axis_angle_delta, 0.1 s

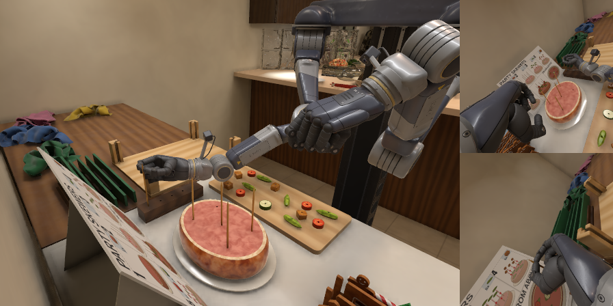R 723 -268 151, 96 24 15, 24 -97 0, 0, tips 17 38 106, 19 51 108, 7 45 63, -10 42 57, -22 41 51. L 559 109 283, 4 -24 -97, -81 56 -18, 14, tips 17 -27 106, 17 -68 108, 6 -44 75, -10 -40 66, -21 -39 60. Base. Camera 965 328 489, -62 -66 -43, -73 68 1

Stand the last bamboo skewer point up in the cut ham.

right position: 0.0 0.0 1.0; rotation: 0.14 -0.99 0.00 2.9; gripper: 0.0; thumb: 0.1 0.5 -0.3; index: 0.1 -0.4 -0.3; middle: 0.0 0.0 0.0; ring: 0.0 0.2 -0.1; little: 0.0 0.0 0.0
left position: 0.0 0.0 0.0; gripper: 1.4; thumb: 0.0 0.0 0.0; index: -0.1 0.0 0.0; middle: 0.0 0.0 0.0; ring: 0.0 0.0 0.0; little: 0.0 0.0 0.0
base: 0.0 0.0 0.0
